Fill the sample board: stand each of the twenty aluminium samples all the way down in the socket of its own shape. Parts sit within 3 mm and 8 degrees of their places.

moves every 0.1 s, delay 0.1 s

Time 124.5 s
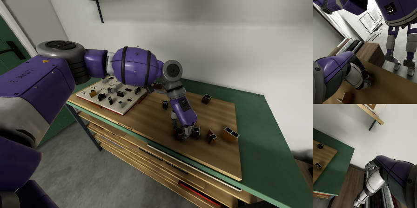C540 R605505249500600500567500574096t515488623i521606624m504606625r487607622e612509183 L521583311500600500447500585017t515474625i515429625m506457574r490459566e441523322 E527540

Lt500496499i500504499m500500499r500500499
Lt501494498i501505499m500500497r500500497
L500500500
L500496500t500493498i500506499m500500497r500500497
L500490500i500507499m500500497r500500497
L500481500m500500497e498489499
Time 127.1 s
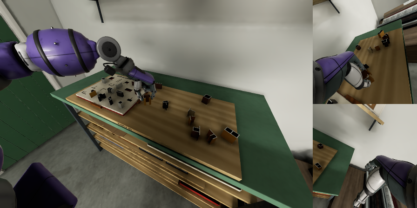C540 R605505249500600500567500574096t515488623i521606624m504606625r487607622e612509183 L484567348501600500408501461015t515473624i515430626m506456567r490458560e397522299 E527540

L455499545500450500500
L454500546500450501500
L454500546501450501500
L455500546501450501500
L455500546501450501500
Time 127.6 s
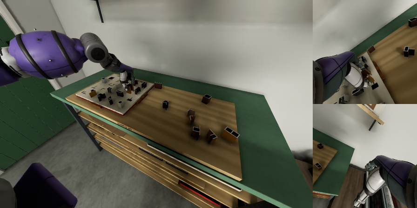C540 R605505249500600500567500574096t515488623i521606624m504606625r487607622e612509183 L460566371502600501472501404015t515473624i515430626m506456567r490458560e396523298 E527540

L455500547500449501500
L455500546500449502500e530486524
L457500544500451502500
L460499541501455502500
L465502537500460502500
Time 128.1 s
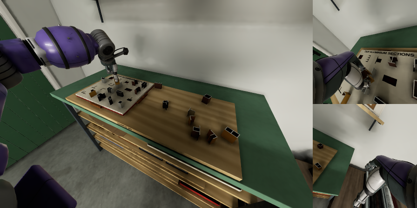C540 R605505249500600500567500574096t515488623i521606624m504606625r487607622e612509183 L437566394500600501556501417015t515473624i515430626m506456567r490458560e411518310 E527540

L471507531500466501500
L477516525500472501500
L485522517500481501500
L494521509500490501500
L500517503
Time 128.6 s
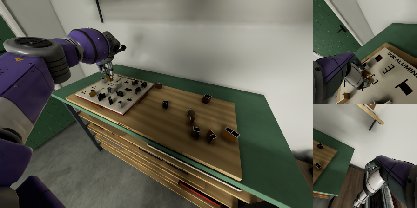C540 R605505249500600500567500574096t515488623i521606624m504606625r487607622e612509183 L424573407499600501588501453015t515473624i515430626m506456567r490458560e432523320 E527540

L501509500
L501504500
hold
hold
hold
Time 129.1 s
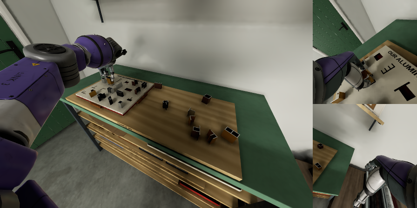C540 R605505249500600500567500574096t515488623i521606624m504606625r487607622e612509183 L424576407498600501589502455015t515473624i515430626m506456567r490458560e433524321 E527540

L501503499501500501500
L500505499
L499506500
L500505500
L501504500
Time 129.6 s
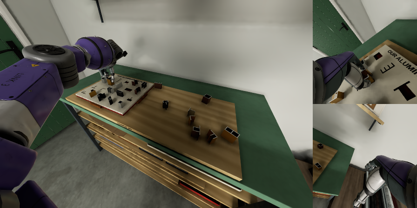C540 R605505249500600500567500574096t515488623i521606624m504606625r487607622e612509183 L424578407498600502589503455015t515473624i515430626m506456567r490458560e432525320 E527540

L500504500
L499505500
L500506500
L500505500
L500504500
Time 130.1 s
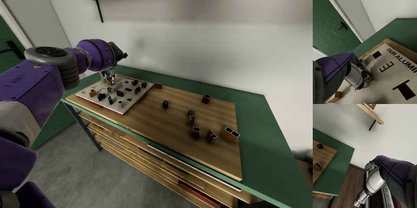C540 R605505249500600500567500574096t515488623i521606624m504606625r487607622e612509183 L424581407498600502589503455015t515473624i515430626m506456567r490458560e432526320 E527540

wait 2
L500501500t500495499i501505499m500500499r500500499
L500502500t500498500i500502500
Lt500501500i500499500m500500501r500500501
Lt500501500i500499500m500500501r500500501
Lt500502500i500498500
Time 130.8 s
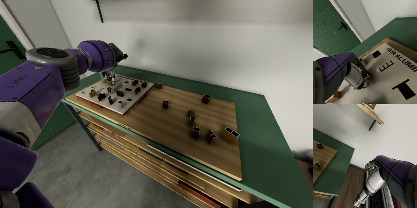C540 R605505249500600500567500574096t515488623i521606624m504606625r487607622e612509183 L424581407498600502589503455017t515474625i515429626m506457567r490458560e432526321 E527540

Lt500503500i500498500
Lt500506500i500496500m500500501r500500501
L500494500i500498500m500500504r500501503
L500486500m500500505r500501504e500490499
L507477496500506500500i500501500m500500504r500501504
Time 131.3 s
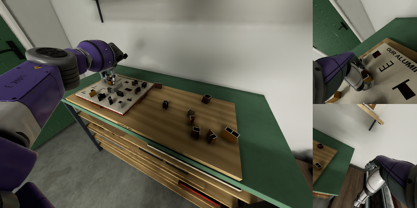C540 R605505249500600500567500574096t515488623i521606624m504606625r487607622e612509183 L424579407498600502589503455024t515480625i515425626m506457571r490459563e432525320 E527540

L516474491500513500500t500498500i500503500m500500503r500500503
L528479483499524500500t501495499i501505499
L540488476499534499500t500499500i500502500r500500501
L549496470499541499500
L555499467499545499500t500501500e467498480
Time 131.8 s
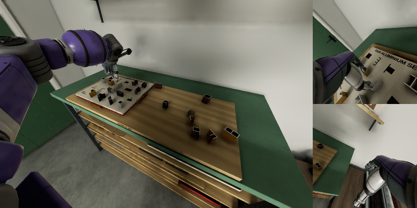C540 R605505249500600500567500574096t515488623i521606624m504606625r487607622e612509183 L440571398498600502560503420021t515478624i515428626m506457574r490460566e415519313 E527540

L560500465499549499500
L562500463499551499500
L561500464499551499500
L560500464499551499500e495499496
L562501464499552500500
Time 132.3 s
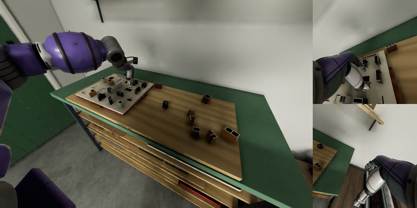C540 R605505249500600500567500574096t515488623i521606624m504606625r487607622e612509183 L470571379500600502476502403021t515478624i515428626m506457574r490460566e406520307 E527540

L561500465499550500500
L563501464498551500500
L561501465498550499500
L559503466499548499500
L550507471500541499500e531503517
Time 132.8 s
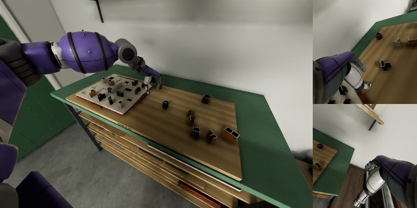C540 R605505249500600500567500574096t515488623i521606624m504606625r487607622e612509183 L500571361499600500410500455021t515478624i515428626m506457574r490460566e415520313 E527540

L539510478500532499500
L522512488499518499500
L510512495499508500500
L502507499
hold
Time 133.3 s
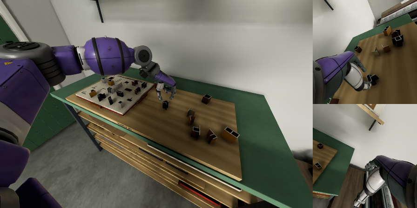C540 R605505249500600500567500574096t515488623i521606624m504606625r487607622e612509183 L512576355500600500401500485021t515478624i515428626m506457574r490460566e424522317 E527540

hold
L500506500500500500500
L501511499500501500500
L501515499
L500514500
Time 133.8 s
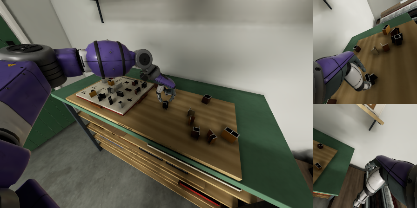C540 R605505249500600500567500574096t515488623i521606624m504606625r487607622e612509183 L512580355500600500401500486021t515478624i515428626m506457574r490460566e424524318 E527540

L500512500
L500508500t500498500i500504499
L500505500t500496500i500507499
Lt500496500i500506500
Lt500496500
